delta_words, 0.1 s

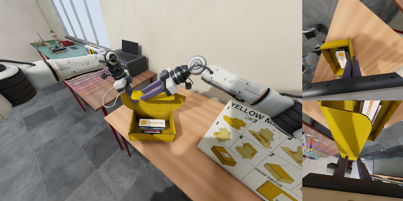R -36 310 386, -79 60 11, -6 10 -99, 36. L -92 403 444, 36 93 -2, 2 2 100, 3. Base. Camera 573, 0 67 74, 100 0 0

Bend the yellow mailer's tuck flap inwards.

R right 1 down 26 near 5 tipaway 1 L down 1 tipnear 1 close 2 B500500500
